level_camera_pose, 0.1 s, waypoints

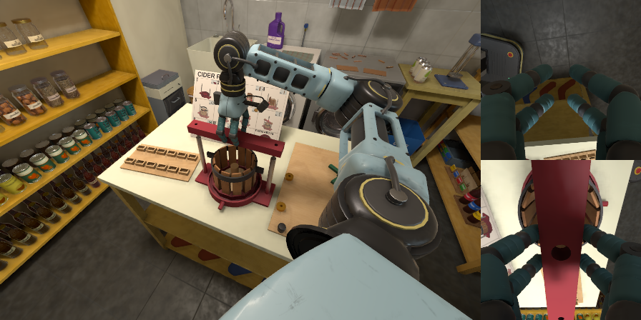R -18 345 433, -1 100 -1, -38 -1 -93, 35, tips 19 -25 130, 19 26 131, -19 25 131, -19 -25 131. L -631 321 -81, 0 100 0, -86 0 52, 16, tips 19 16 131, 19 -16 131, -19 -15 131, -19 16 131. Base. Head -45 46. Camera 1428, 0 72 69, 100 0 0
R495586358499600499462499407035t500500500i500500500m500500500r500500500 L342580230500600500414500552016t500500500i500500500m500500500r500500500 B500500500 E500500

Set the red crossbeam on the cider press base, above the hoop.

R495589358500600499462499407020t500520493i500469487m500469487r500530487 Lt500499500m500501499 E504500
